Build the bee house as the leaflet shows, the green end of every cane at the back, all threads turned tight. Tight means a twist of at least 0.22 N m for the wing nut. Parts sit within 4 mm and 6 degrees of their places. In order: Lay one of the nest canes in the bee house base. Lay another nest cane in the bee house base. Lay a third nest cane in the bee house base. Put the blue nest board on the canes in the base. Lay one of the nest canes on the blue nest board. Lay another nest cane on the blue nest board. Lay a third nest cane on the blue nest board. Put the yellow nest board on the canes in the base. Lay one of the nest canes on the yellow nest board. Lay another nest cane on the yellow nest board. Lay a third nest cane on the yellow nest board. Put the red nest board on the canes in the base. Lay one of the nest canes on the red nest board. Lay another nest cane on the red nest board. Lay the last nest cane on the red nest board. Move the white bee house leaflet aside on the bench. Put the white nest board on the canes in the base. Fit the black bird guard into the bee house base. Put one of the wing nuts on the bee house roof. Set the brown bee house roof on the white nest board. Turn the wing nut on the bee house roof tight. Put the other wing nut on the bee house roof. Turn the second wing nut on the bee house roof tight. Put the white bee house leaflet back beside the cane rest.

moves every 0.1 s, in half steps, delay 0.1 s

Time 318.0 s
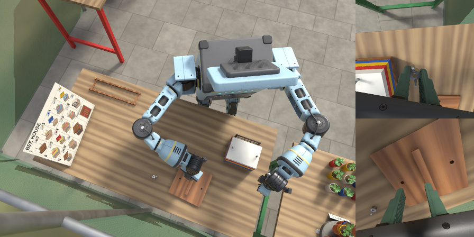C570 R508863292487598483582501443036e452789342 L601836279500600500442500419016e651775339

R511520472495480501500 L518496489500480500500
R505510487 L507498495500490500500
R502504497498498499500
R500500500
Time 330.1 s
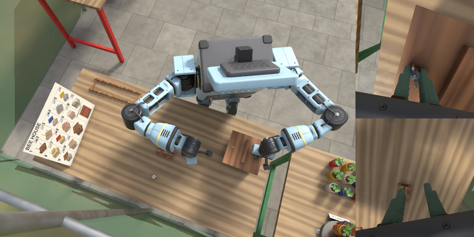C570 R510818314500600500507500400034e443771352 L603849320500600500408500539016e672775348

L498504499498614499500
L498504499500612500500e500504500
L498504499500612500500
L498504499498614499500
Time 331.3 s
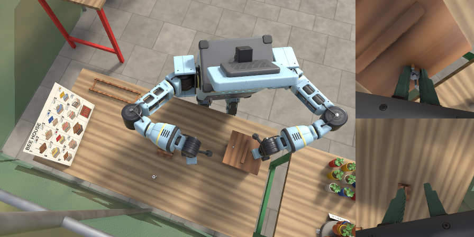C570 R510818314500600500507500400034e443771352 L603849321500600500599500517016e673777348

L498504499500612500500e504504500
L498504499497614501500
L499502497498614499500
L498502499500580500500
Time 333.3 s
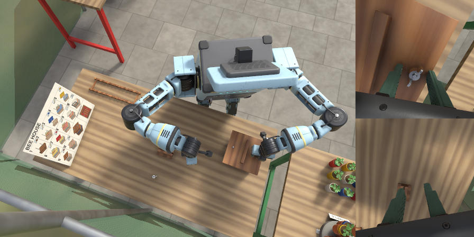C570 R510818314500600500507500400034e443772352 L603850321500600500599500488044e673778348

L500500500502388501500e502494501
L500502500500388500500
L500500500500390500500
L500500500502390501500e497494501
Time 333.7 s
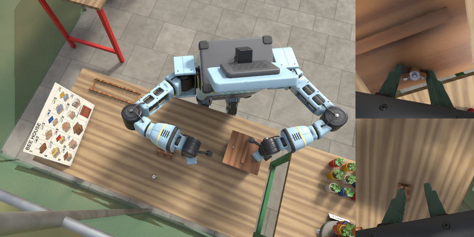C570 R510818314500600500507500400034e443772352 L603849321500600500567500574044e673777348

L500500500502388501500
L500500500500388500500
L500504500500388500500
L500500500499388502500e500494500
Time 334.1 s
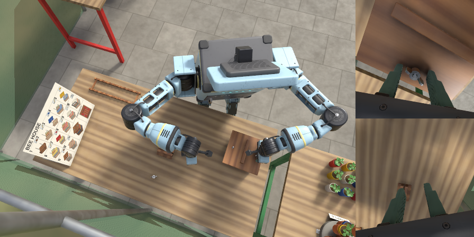C570 R510818314500600500507500400034e443771353 L603849321500600500499500600044e673777348

L500500500501388503500
L500500500502388501500
L500498500500390500500e496492500
L500500500500390500500
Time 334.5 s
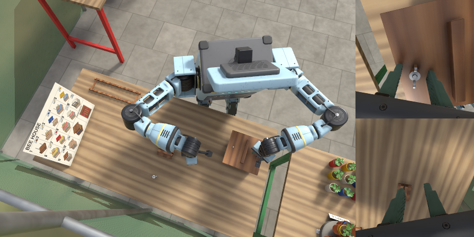C570 R510818314500600500507500400034e443772352 L603849320500600500424500565044e673776348

L500500500502388501500
L500502500502388501500e498496499
L500500500502388501500
L499500502502388501500
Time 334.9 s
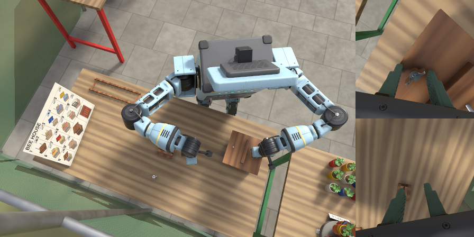C570 R510818314500600500507500400034e443772352 L603849320500600500403500475044e672775348

L500500500500388500500e496492500
L500500500500386500500
L500500500502384501500
L500502500502382501500e497494498
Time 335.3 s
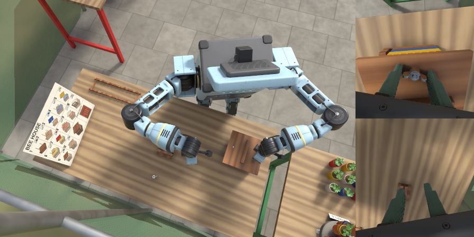C570 R510818314500600500507500400034e443771353 L603849321500600499446500416044e672774349

L500500500500414500500
L500500500500462500500
hold
hold
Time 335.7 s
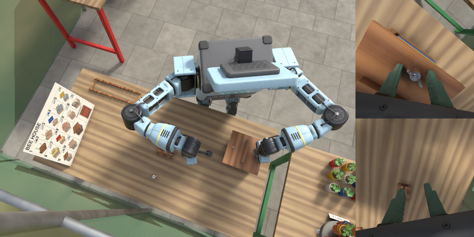C570 R510818314500600500507500400034e443772352 L603850320500600500506500400044e672773348

L500500500500500500460
L500500500500500500460
L500500500500500500464
hold
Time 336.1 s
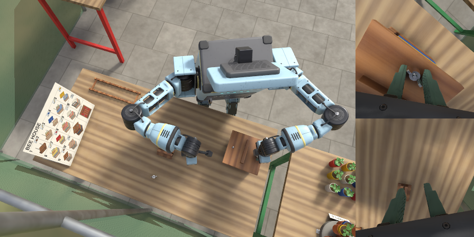C570 R510818314500600500507500400034e443772352 L603850320500600500506500400022e672773348

L500500500500502500500
L500500500500530500500
L500500500500576500500
L500500500498604499500e500504500
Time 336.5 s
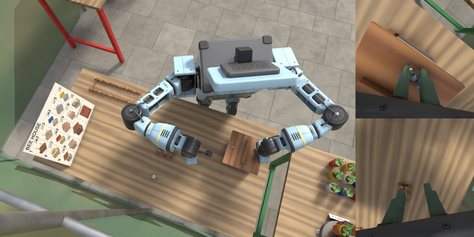C570 R510818314500600500507500400034e443772352 L603850321500600500496500400017e672773348

L500500500498610499500
L500500500498612499500
L500500500498612499500e500502500
L500500500498612499500
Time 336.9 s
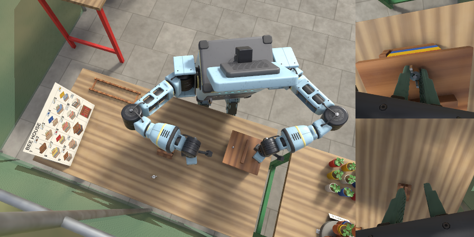C570 R510818314500600500507500400034e443772352 L603850321500600500425500434016e672775348

L500500500498612499500
L500500500498612499500e498502499
L500500500498612499500
L500500500498614499500
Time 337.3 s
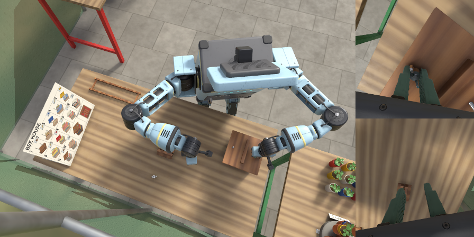C570 R510818314500600500507500400034e443771352 L603850321500600500401500513016e672775348

L500500500500614500500
L500500500498612499500e500500500
L500500500498612499500
L500500500498612499500
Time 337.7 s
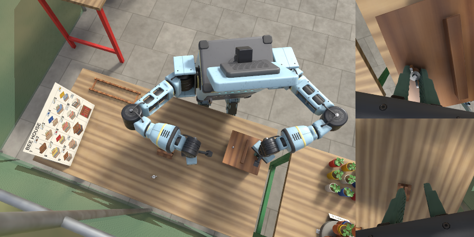C570 R510818314500600500507500400034e443772352 L603850321500600500455500589016e673776348

L500500500500612500500
L500500500500612500500e498500499
L500500500498612499500
L500500500498612499500
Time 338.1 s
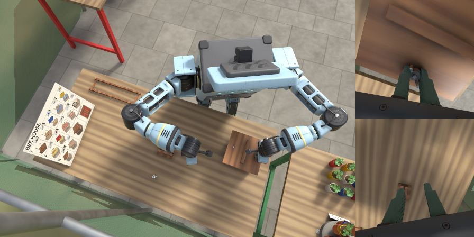C570 R510818314500600500507500400034e443772352 L603850321500600500527500596016e673777349

L500500500498612499500e500502500
L500500500500612500500
L500500500500612500500
L500500500498612499500e500500500
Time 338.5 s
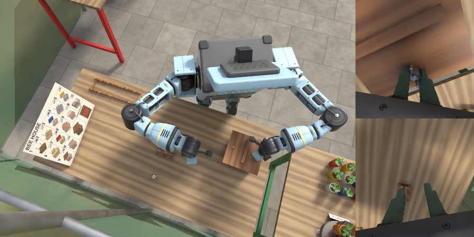C570 R510818314500600500507500400034e443771352 L603850321500600500590500543016e673778348

L500500500498612499500
L500500500498612499500
L500500500500612500500e500500500
L500500500500612500500
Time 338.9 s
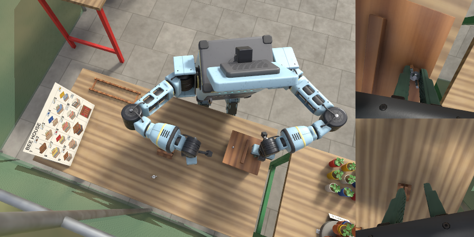C570 R510818314500600500507500400034e443772352 L603850321500600500592500460016e673779348

L500500500498596499500
L500500500498552499500
hold
hold
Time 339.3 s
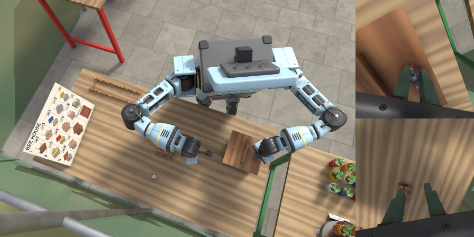C570 R510818314500600500507500400034e443772352 L603850321500600500549500413016e673779348

L500500500500500500528
hold
hold
hold
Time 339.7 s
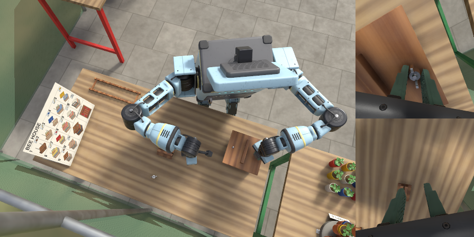C570 R510818314500600500507500400034e443772352 L603850321500600500548500412037e673779348

L500500500500496500500
L500500500500462500500
L500500500500418500500e498494499
L500500500502394501500
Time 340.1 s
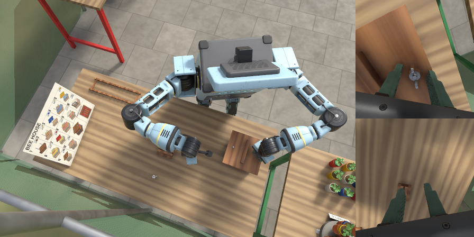C570 R510818314500600500507500400034e443772352 L603850321500600500558500419044e673779348

L500500500502388501500
L500500500502388501500e500496500
L500500500500388500500
L500500500500388500500
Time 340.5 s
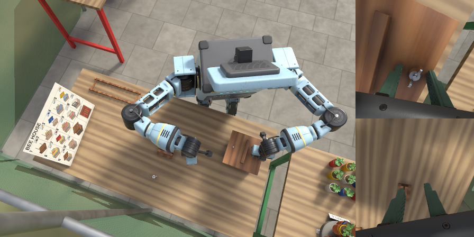C570 R510818314500600500507500400034e443772352 L603850321500600501599500488044e673778348

L500500500500388500500e497494501
L500500500502388501500
L498498499501388503500
L500502500502388501500e500498500
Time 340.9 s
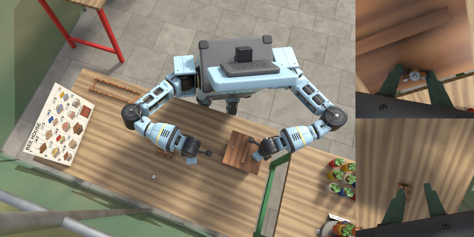C570 R510818314500600500507500400034e443771353 L603850320500600500574500567044e673777348

L500498500500388500500
L500498500500388500500
L500500500502388501500e500494500
L500500500502388501500
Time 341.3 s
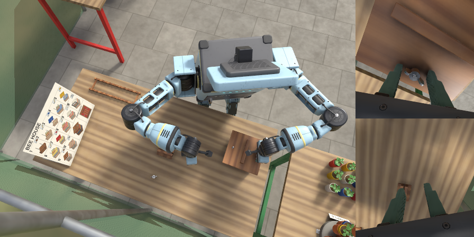C570 R510818314500600500507500400034e443771353 L603850321500600500498500600044e673777348

L500500500500388500500
L500500500500388500500
L500500500500388500500e500492500
L500500500502388501500
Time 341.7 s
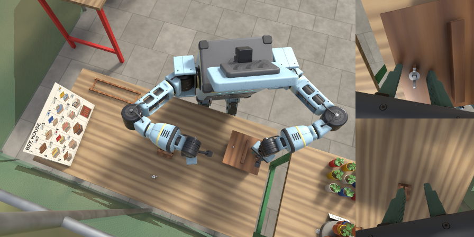C570 R510818314500600500507500400034e443772352 L603850321500600500423500564044e673776348

L500500500502388501500
L500500500500388500500e499492502
L500500500500390500500
L500498500502388501500
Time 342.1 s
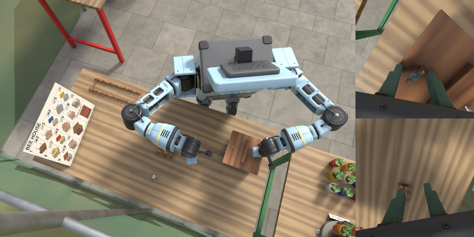C570 R510818314500600500507500400034e443772352 L603850321500600500401500484044e672775348

L500502500502388501500e498496499
L500500500500388500500
L499500502500388500500
L500500500502388501500e500494500
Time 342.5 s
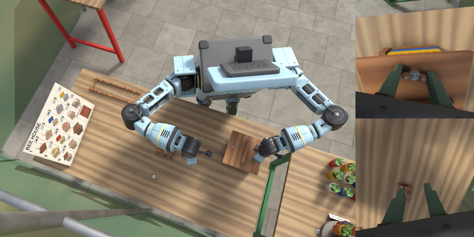C570 R510818314500600500507500400034e443771352 L603850320500600500447500415044e672774348

L500500500502414501500
L500498500500460500500
L500498500500490500500
hold
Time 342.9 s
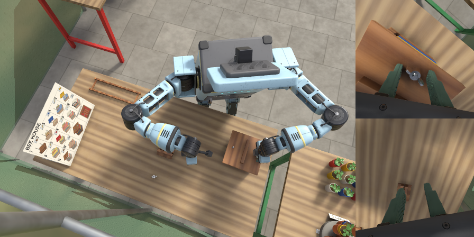C570 R510818314500600500507500400034e443772352 L603850321500600500504500400044e672773348

hold
hold
L500500500500500500460
L500500500500500500460
L500500500500500500461
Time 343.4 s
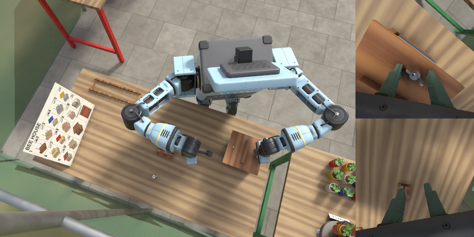C570 R510818314500600500507500400034e443772352 L603850321500600500505500400039e672773348

hold
hold
R500500500
L500500500500508500500
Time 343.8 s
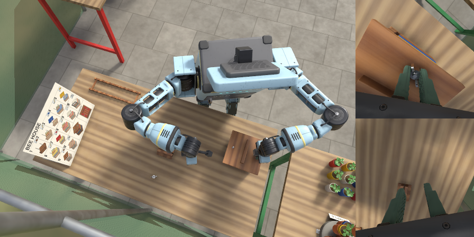C570 R510818314500600500507500400034e443772352 L603850321500600500505500400016e672773348

L500500500498548499500
L500500500498590499500e500502500
L501500498498608499500
L501500498498612499500
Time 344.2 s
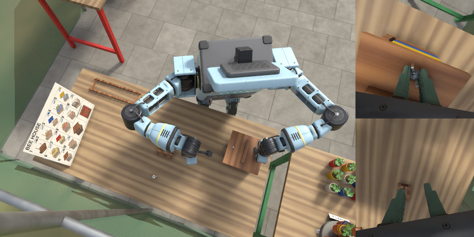C570 R510818314500600500507500400034e443772352 L603850321500600500470500405016e672774348

L499500497498612499500e500500500
L499500497498612499500
L499500497497612501500
L499500497497612501500
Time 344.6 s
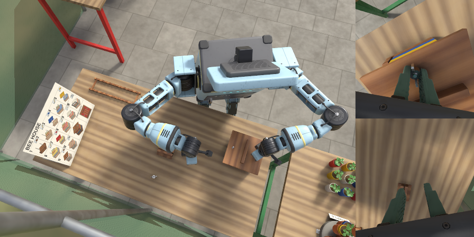C570 R510818314500600500507500400034e443772352 L603850321500600501405500470016e672775348

L498500496497612501500e500502500
L498500496497612501500
L498500496497612501500
L496500495497612501500e500502500
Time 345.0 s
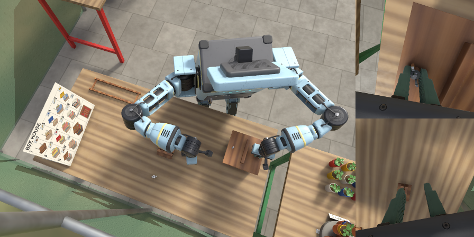C570 R510818314500600500507500400034e443771353 L603850321500600500409500542016e673776349

L495500497497612501500
L495500497497612501500
L495500497497614501500e498500499
L494500499499614502500
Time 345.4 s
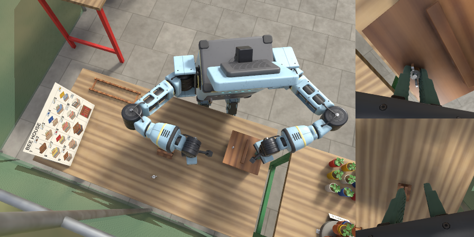C570 R510818314500600500507500400034e443771353 L603850321500600500472500596016e673777349

L494500499499612502500
L494500499499612502500
L495500501497612501500e498502499
L495500501497612501500
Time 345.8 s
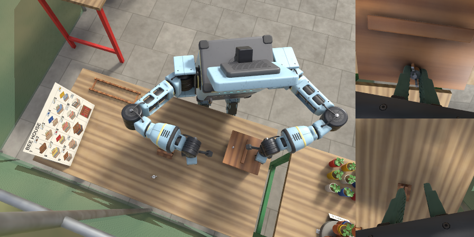C570 R510818314500600500507500400034e443771352 L603850320500600501563499578016e673778349

L495500501500612500500
L496500502500612500500e498502499
L496500502500614500500
L496500502500614500500
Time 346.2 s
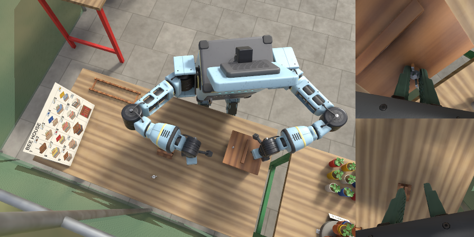C570 R510818314500600500507500400034e443771353 L603850320500600500600500504016e673778348

L498500503500612500500e498500499
L499500502498612499500
L499500502498610499500
L499500502500578500500
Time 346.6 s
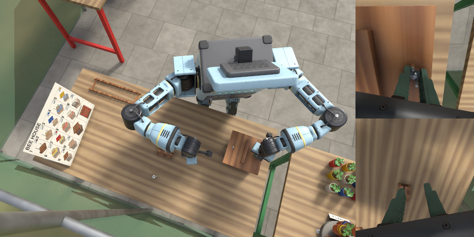C570 R510818314500600500507500400034e443771352 L603850320500600500576500435016e673779348

L499500502500534500500
hold
hold
L500500500500500500528
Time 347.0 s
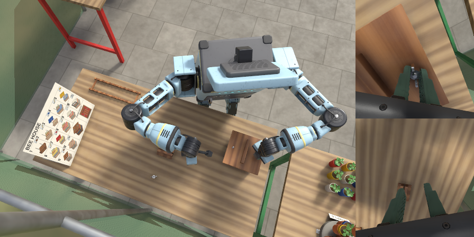C570 R510818314500600500507500400034e443771353 L603850321500600500548500412016e673779348

hold
hold
hold
L500500500
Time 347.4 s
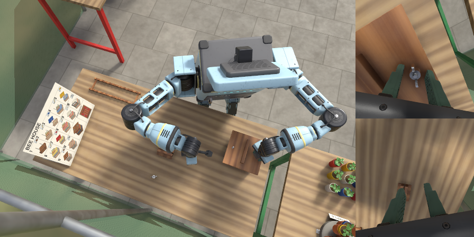C570 R510818314500600500507500400034e443771353 L603850321500600500548500412044e673779348

hold
L500500500500486500500
L500500500500442500500e498492499
L500500500500404500500
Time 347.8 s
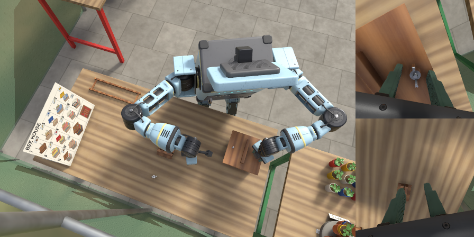C570 R510818314500600500507500400034e443772352 L603850321500600500564500423044e673779348

L500500500502390501500
L500500500502388501500e500498500
L500500500500388500500
L500500500500388500500
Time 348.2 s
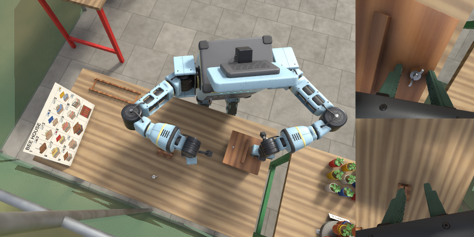C570 R510818314500600500507500400034e443772352 L603850321500600500600500497044e673778348

L500498500502388501500e499494502
L500500500502388501500
L500500500500388500500
L502502501500388500500e500496500
